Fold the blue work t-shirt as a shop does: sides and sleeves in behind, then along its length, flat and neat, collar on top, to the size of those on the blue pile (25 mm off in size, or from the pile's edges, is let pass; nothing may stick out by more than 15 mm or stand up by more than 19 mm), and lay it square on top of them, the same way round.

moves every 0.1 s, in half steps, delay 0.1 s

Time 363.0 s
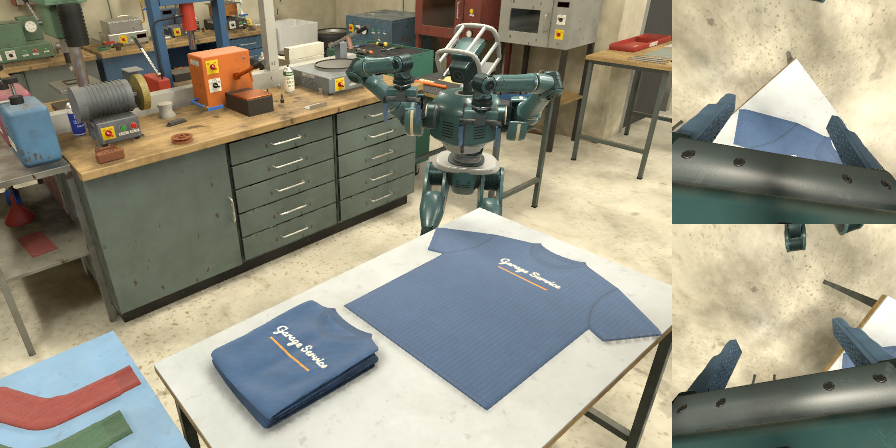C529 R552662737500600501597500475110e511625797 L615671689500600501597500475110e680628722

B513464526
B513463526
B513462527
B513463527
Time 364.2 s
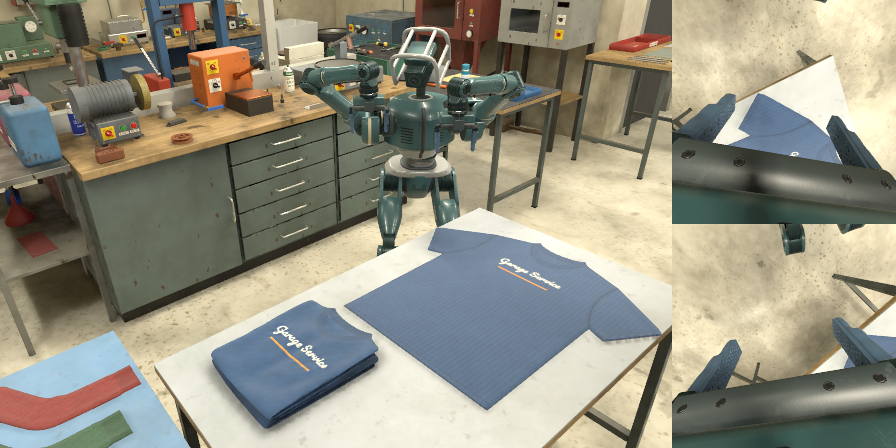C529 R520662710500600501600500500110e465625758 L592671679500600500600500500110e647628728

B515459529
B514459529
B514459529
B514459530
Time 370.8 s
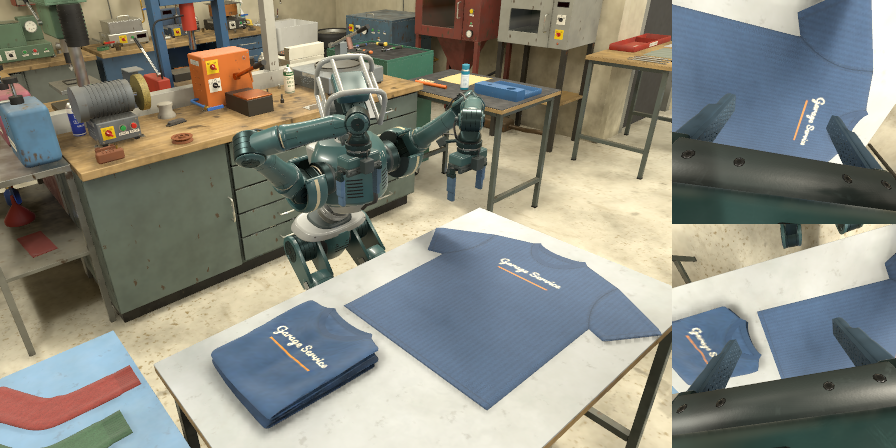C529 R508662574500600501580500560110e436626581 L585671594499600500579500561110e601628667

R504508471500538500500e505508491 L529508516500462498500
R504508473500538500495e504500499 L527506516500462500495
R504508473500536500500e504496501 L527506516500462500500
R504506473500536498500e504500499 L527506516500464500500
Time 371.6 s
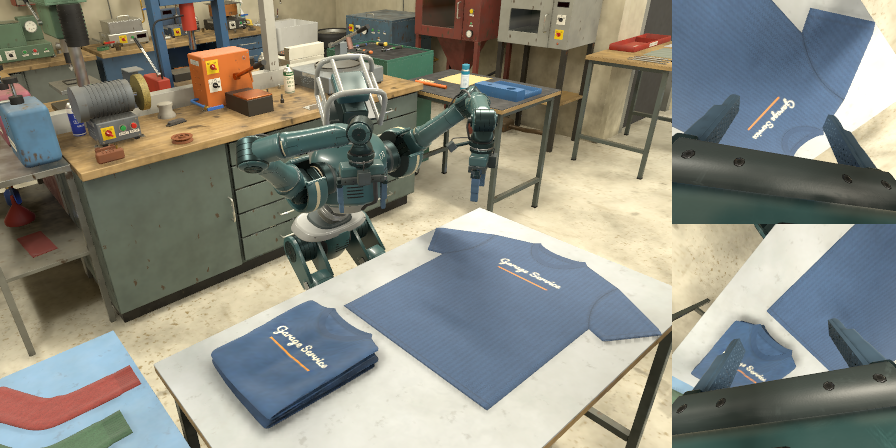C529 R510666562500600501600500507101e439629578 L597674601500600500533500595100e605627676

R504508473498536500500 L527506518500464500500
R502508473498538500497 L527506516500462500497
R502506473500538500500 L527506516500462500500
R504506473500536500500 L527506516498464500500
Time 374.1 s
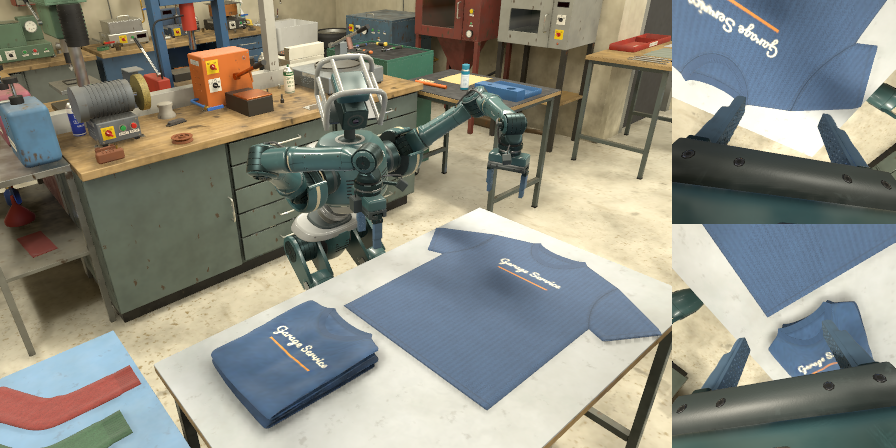C529 R512676540500600500528500404085e446632573 L621682615500600500414500552084e614631690

R501516496500536500500e499516490 L513512506500464500500e509512507
R501514496500536498500 L513510506500464500500e509510507
R501514494500538498497 L513512506500462500497e509510507
R503514493500538500500 L513514508500462500500e507510507
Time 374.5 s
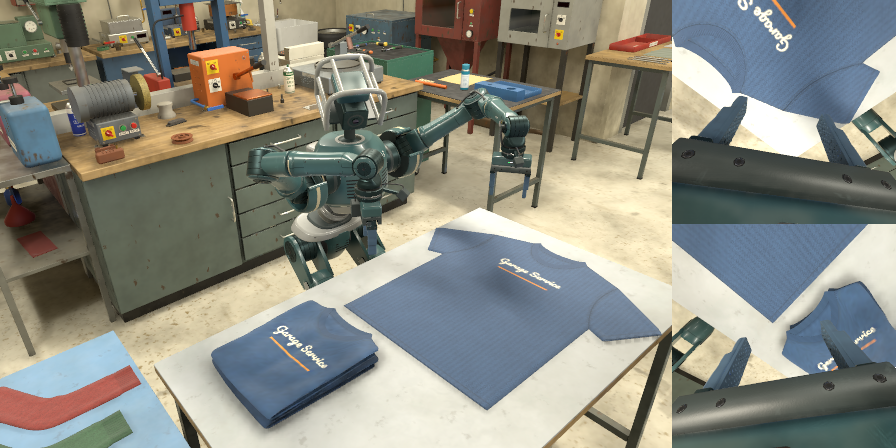C529 R513679539500600500500500400082e446633572 L624685617500600500403500526081e616634692

R503514493500536500500e503508495 L513514508500464500500e509512509
R501514494500538500500e501510494 L513512508500464500500e507510507
R501514496500538500500e501506496 L511512506500462500500e505506507
R501514496500536500500e501512492 L513512506500462498500e509514507
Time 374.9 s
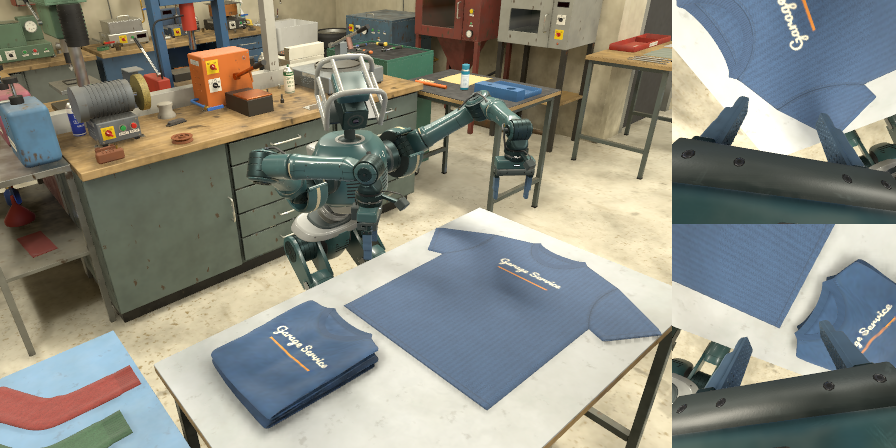C529 R513682537500600500472500404082e446635571 L627688618500600500400500498081e618636693

R501514494500536500496e499514490 L513512508500464500496e511516506
R501516494500538500500 L513514508500464500500e507510507
R501514494500538500500 L513512506500462500500
R501514496500536500500 L511512506500462500500
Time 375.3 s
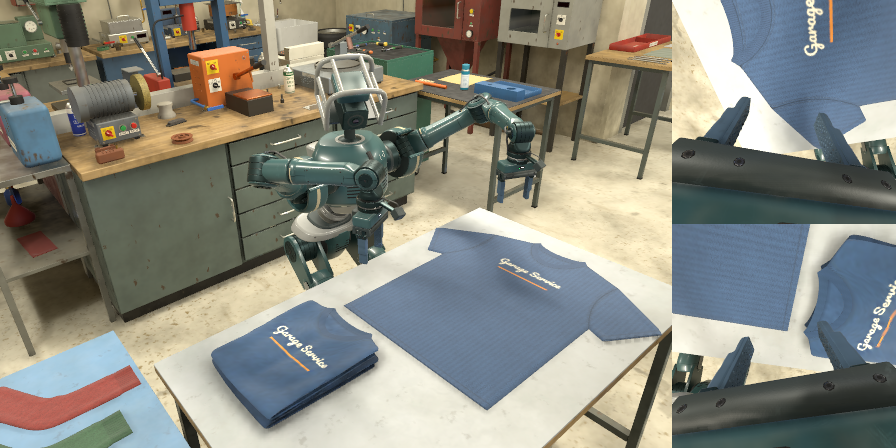C529 R513685536500600500446500416078e447637569 L630691620500600500405500470077e619638695

R501514496500536500500e499516490 L511512506500462500500e511516506
R503514495500538500500 L513512508500464500500
R501514494500536500497 L513512506500466500497
R501508496500522500500 L509506505500478500500
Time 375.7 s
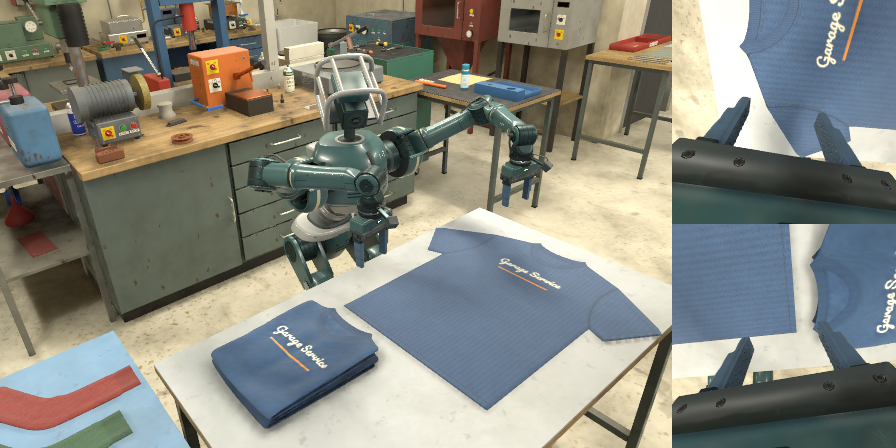C529 R514688535499600500424500434078e447639568 L633694621500600500417500444077e621640696

L502502502
R500500500
hold
R500500500
hold
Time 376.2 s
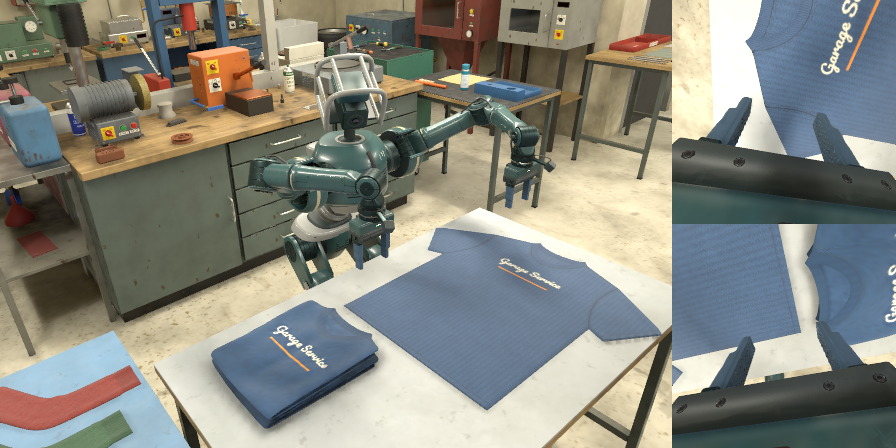C529 R514689535499600500421500439075e447639568 L633694622500600500421500439074e621640696

hold
R500506498500516498500 L502504502500484500500
R502514498500532498497 L505510503500468500497
R502518498500538500500e499512494 L505514503500462500500e507514505
R502518498500538500500e501516492 L504512501500462500500e509518505
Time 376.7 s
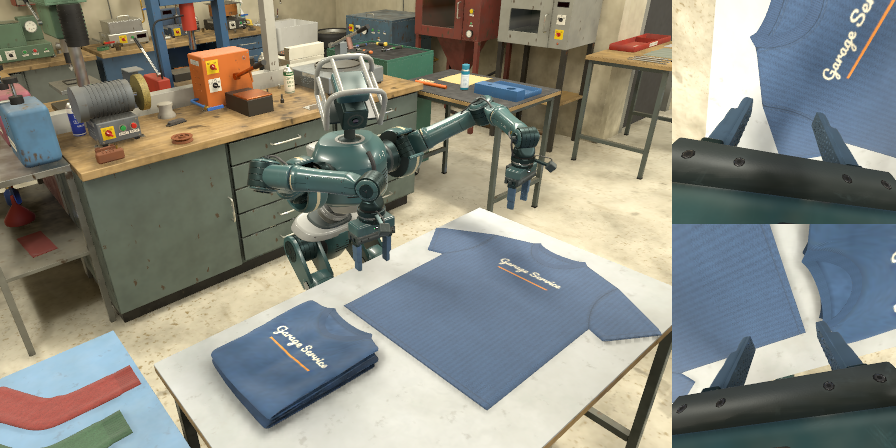C529 R514692535500600500411500455072e447640567 L634696622500600500434500425071e622642696

R501516496500538500500 L505514503500462500500
R499516496500536500500 L503512504500464500500
R501516496500536500500 L505512503500464500500
R501518496502538500497 L505512503500462500497
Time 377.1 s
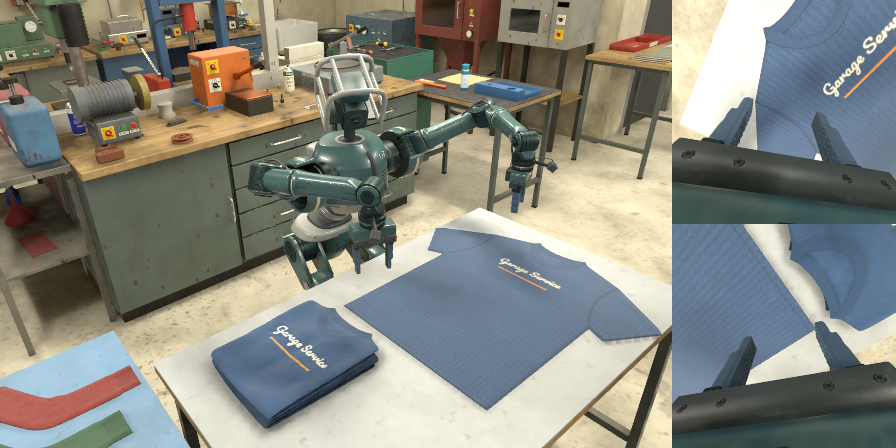C529 R514695534500600500402500482072e447641566 L635699623500600500457500410071e622643697

R502516498502538500500 L505512503500462500500
R502516498500536500500e499510494 L505512503500462498500e507512505
R501518496500536500500e497520490 L505512503500464498500
R501518496500538500497e497522490 L505514503500464500497
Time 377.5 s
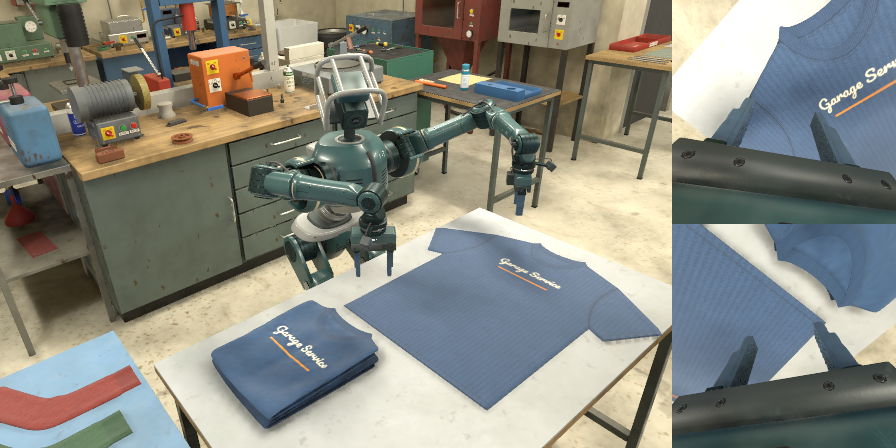C529 R515699533500600500401500510069e447644565 L636701624500600500484500401068e623645698

R499516496500538500500e499510496 L504512501498462500500
R502516498500536500500 L503512504498462500500
R502516498500538500500 L505512505500462500500
R502516498500538500497 L505512503500464500497
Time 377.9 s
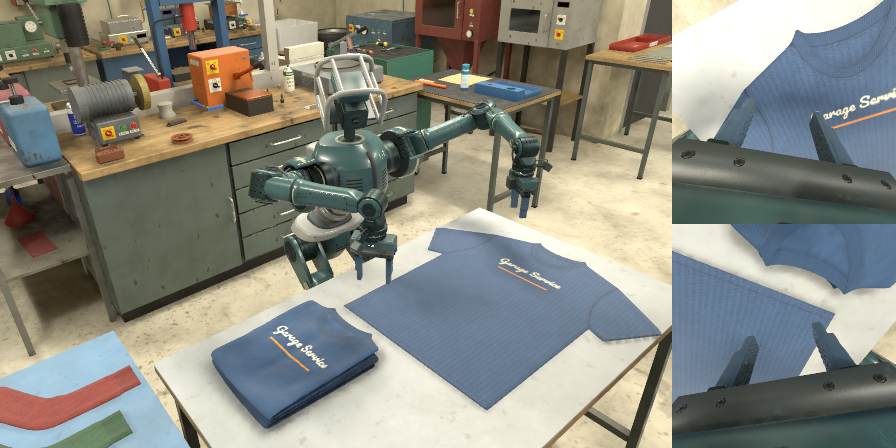C529 R515703532500600500408500538066e447645564 L636704624500600500513500401065e623645699

R501516496500538500500 L504512501500464500500e504510501
R501518496500536500500 L505512503500462500500
R502516498500536500500 L505512503500462500500
R502516498500538500500 L502512502500464500500e507516503
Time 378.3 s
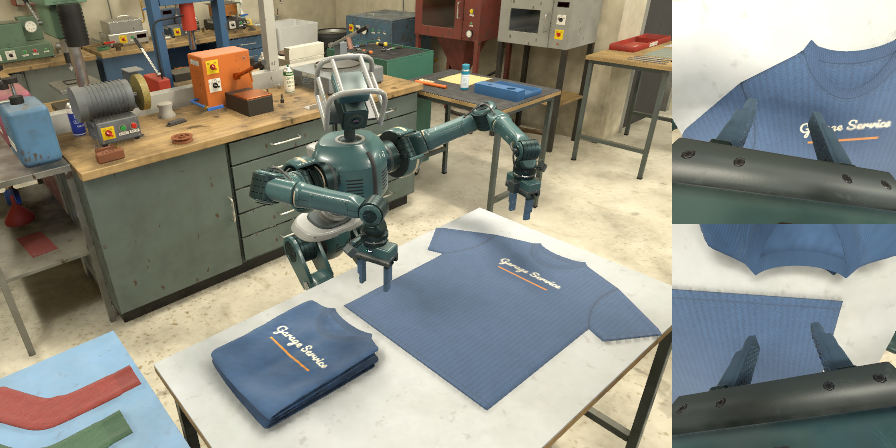C529 R515706532500600500422500563063e448646564 L637707625500600500541500409062e624647699

R501516496500538500500e499510496 L502512502500464500500
R501516496500534500497e499518492 L505514503500464500497
R500510498500520498500 L502508502500478500500
hold
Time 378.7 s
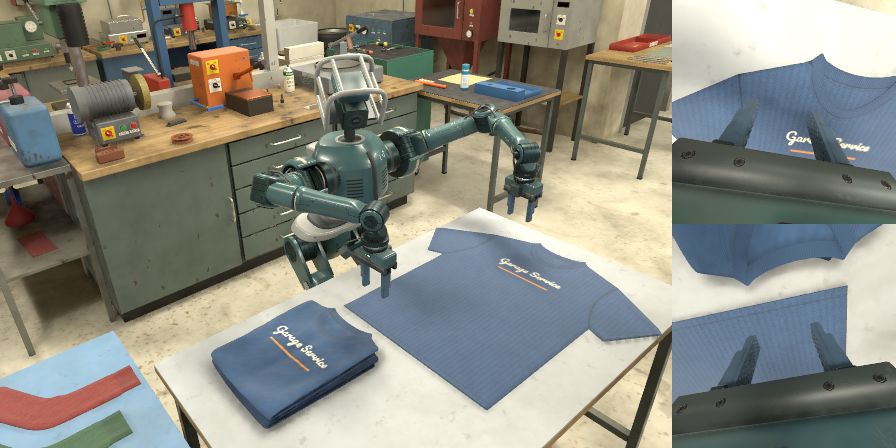C529 R515709531500600500439500579060e448648563 L638709625500600500561500421059e625649700

R500500500500502500500
hold
hold
hold
R500510500 L500510502
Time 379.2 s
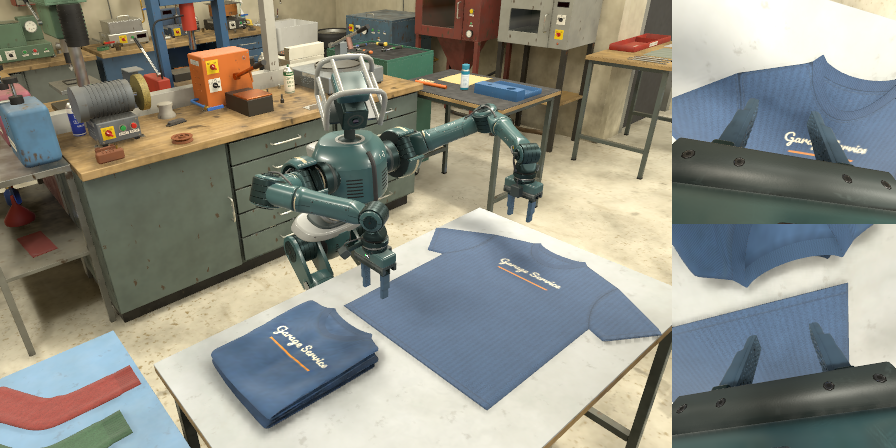C529 R515709531500600500439500580060e448648563 L638709625500600500561500421059e625649699

R498522502 L499522504
R498530502 L499532504
R498534502 L498534502
R498538502 L499538504
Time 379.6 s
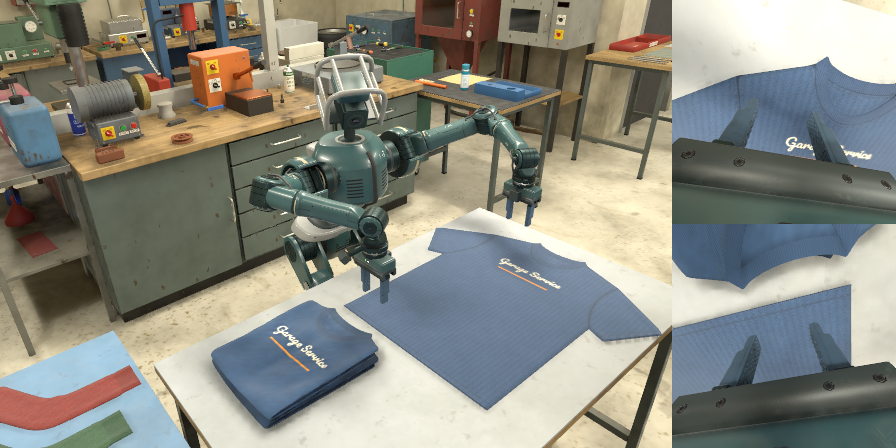C529 R515715531500600500439500580060e447650562 L638715626500600500561500421059e626651700

R498542502 L499540504
R498542502 L499542504
R500540502e497528490 L499542504e507524503
R500538502 L499540504e509530505
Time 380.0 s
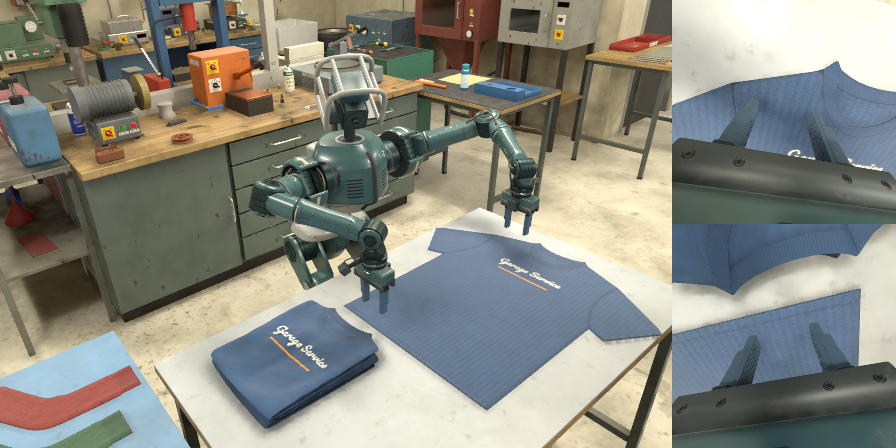C529 R515724532500600500439500579060e447655561 L637724627500600500561500421059e627655700

R498538502 L499536504e507524503
R498532502 L498530502
R498524502 L498524502
R500514500 L500514502
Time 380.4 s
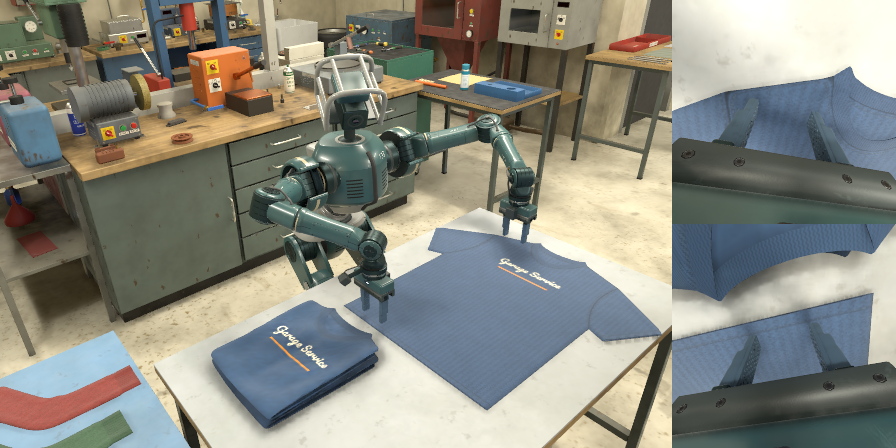C529 R514731533500600500439500580060e447658560 L637731628500600500561500421059e628659701

R500504500
hold
hold
R500502500 L500504500
R500506500 L500506500
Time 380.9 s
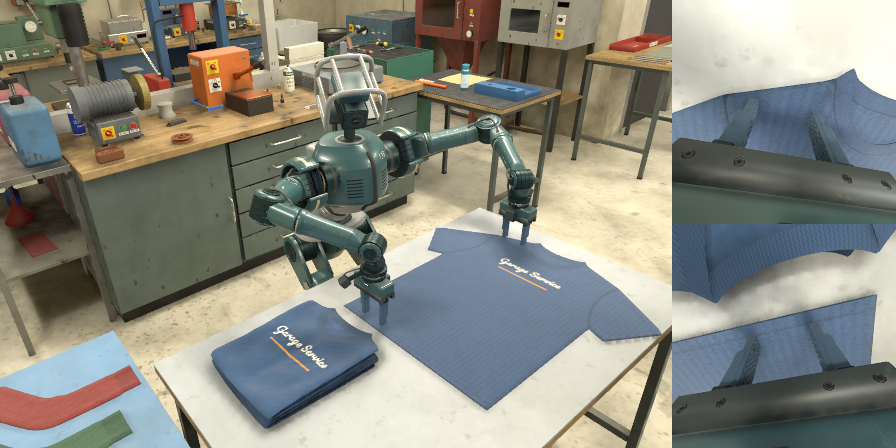C529 R514732533500600500439500580060e447658560 L637732628500600500561500421059e628659701

R500508500 L500508500
R500508500 L500508500
hold
R500502500
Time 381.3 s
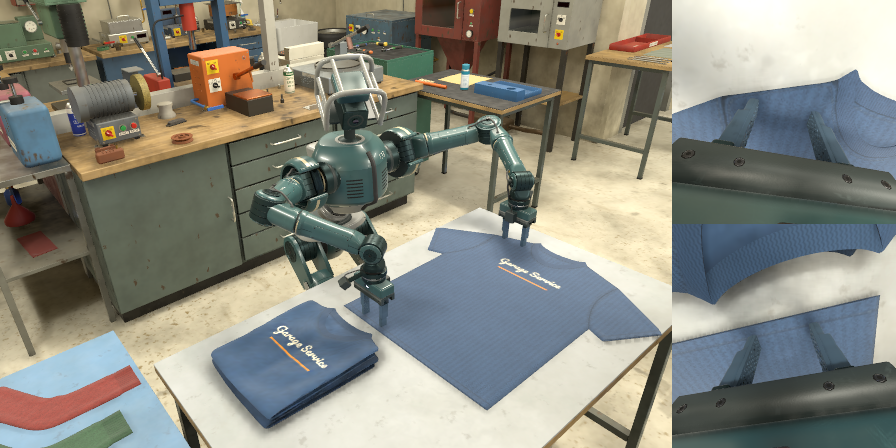C529 R514733533500600500439500580060e447659560 L637733628500600500561500421059e628660701

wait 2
R500502500 L500502500
hold
R500504500 L500504500
hold
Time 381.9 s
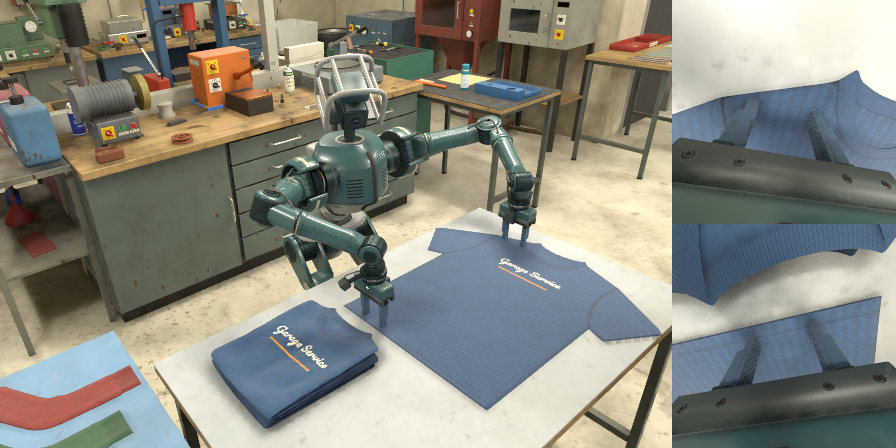C529 R514734533500600500439500580060e447659560 L637734628500600500561500421059e628660700

R500502500 L500502500
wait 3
R500502500 L500502500
hold
R500504500
R500504500 L500504500
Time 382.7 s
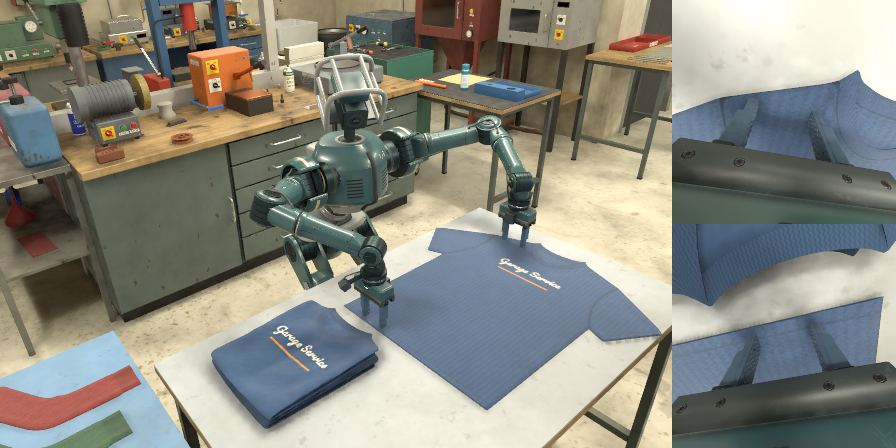C529 R514734533500600500439500579060e447659560 L637734628500600500561500421059e629660700

hold
hold
R500504500500500500494 L500502500500500500494
hold
hold
